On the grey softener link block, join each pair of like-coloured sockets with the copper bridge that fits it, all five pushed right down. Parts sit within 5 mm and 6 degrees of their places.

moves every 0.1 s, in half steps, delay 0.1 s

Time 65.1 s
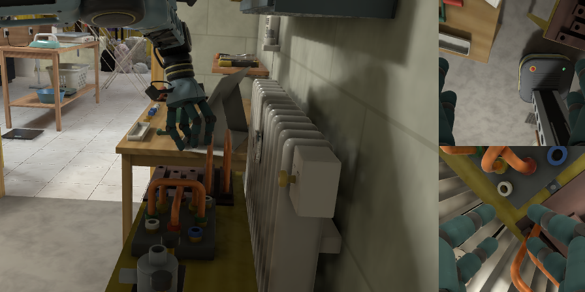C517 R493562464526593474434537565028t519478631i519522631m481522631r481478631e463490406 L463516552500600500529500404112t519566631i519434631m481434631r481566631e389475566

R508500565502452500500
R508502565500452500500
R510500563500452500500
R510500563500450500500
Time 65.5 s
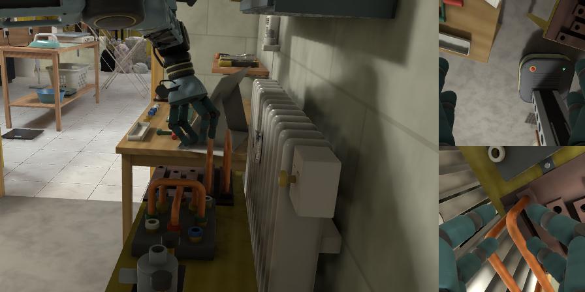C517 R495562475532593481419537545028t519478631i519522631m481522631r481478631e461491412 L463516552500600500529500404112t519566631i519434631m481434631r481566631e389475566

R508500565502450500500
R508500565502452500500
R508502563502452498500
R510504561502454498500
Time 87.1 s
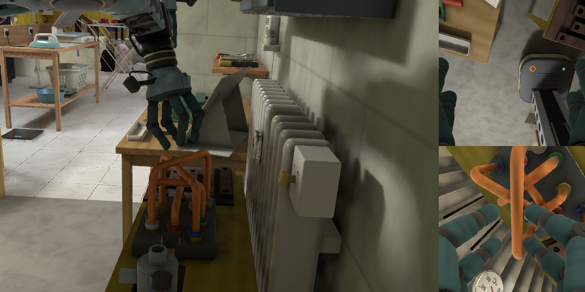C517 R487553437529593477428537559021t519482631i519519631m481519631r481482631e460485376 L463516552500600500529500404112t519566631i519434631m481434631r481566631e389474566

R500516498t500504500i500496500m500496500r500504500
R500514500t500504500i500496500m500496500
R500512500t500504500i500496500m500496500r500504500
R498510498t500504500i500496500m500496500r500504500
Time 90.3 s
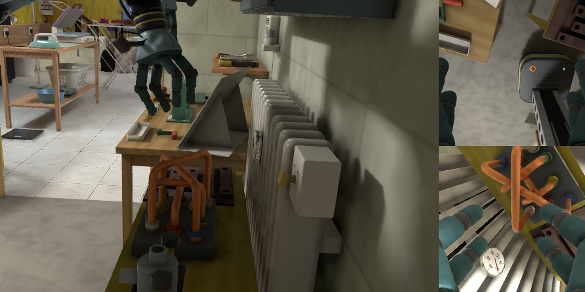C517 R482536442529593477428537558051t519467631i519534631m481533631r481467631e459478378 L463516552500600500529500404112t519566631i519434631m481434631r481566631e389474566

hold
hold
hold
hold
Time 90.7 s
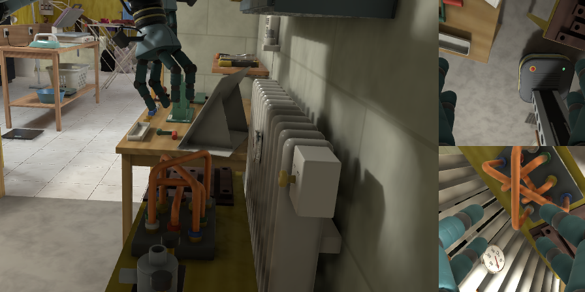C517 R481535442529593477428537558050t519467631i519533631m481533631r481467631e459477379 L463516552500600500529500404112t519566631i519434631m481434631r481566631e389474566

hold
hold
hold
hold
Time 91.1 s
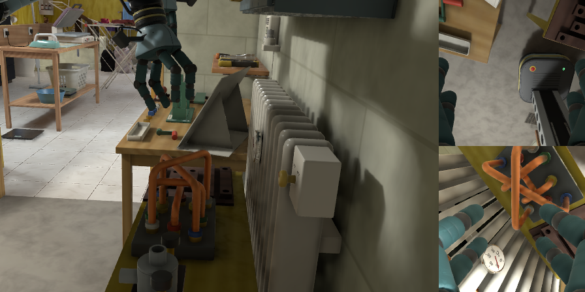C517 R481535442529593477428537558050t519467631i519533631m481533631r481467631e459477379 L463516552500600500529500404112t519566631i519434631m481434631r481566631e389474566

hold
hold
hold
hold
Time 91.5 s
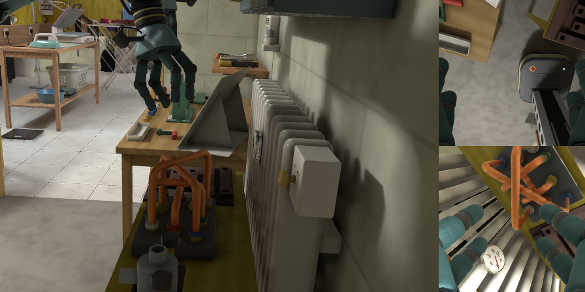C517 R481535442529593477428537558050t519467631i519533631m481533631r481467631e459477379 L463516552500600500529500404112t519566631i519434631m481434631r481566631e389474566

done
